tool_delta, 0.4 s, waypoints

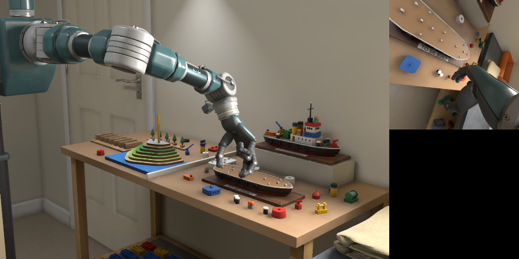R 100 373 1223, -27 80 -53, 87 44 21, 59, tips 15 10 124, 24 84 126, 7 84 126, -10 40 66, -21 39 59. Base. Camera 1279, 0 21 98, 100 0 0

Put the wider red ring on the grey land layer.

R480527508496532560501t500499500i500500500m500500500r500500499l500500499 B500500500
